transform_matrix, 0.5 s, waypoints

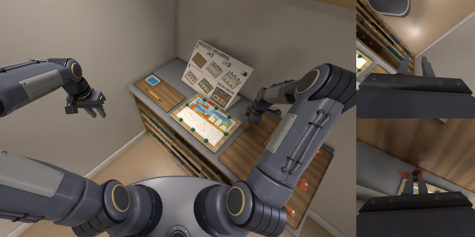R 481 -394 74, 0 0 -100, -96 29 0, 11. L 397 336 272, 0 1 -100, -1 100 1, 30. Base. Head 0 56. Camera 44 0 768, 56 0 -83, 0 -100 0
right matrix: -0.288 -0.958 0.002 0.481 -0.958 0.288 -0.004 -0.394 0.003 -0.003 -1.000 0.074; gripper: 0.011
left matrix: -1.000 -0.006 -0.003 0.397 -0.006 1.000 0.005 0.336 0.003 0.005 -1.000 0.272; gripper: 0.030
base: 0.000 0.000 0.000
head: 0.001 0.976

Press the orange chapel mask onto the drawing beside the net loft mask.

right matrix: -0.213 -0.977 -0.002 0.528 -0.977 0.213 0.002 -0.259 -0.002 0.002 -1.000 0.069; gripper: 0.000
left matrix: -1.000 -0.006 -0.003 0.397 -0.006 1.000 0.004 0.337 0.003 0.004 -1.000 0.272
head: 0.002 0.976
